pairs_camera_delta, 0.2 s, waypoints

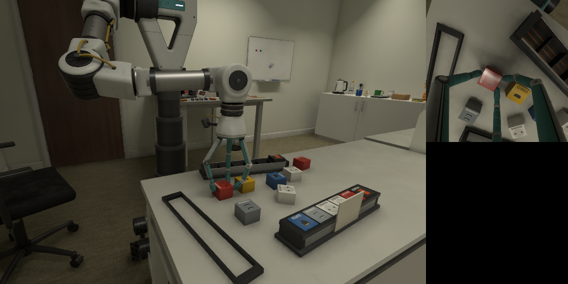R 44 122 642, -2 95 30, 88 -12 46, 46, tips 0 -48 200, 18 10 200, -17 10 200. Camera 337, 2 -96 -29

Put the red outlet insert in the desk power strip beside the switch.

position x=+0 y=+0 z=+0 grip=-4 thumb thumb_x=+0 thumb_y=+6 thumb_z=-1 index index_x=+0 index_y=+0 index_z=+0 middle middle_x=-1 middle_y=+0 middle_z=+0
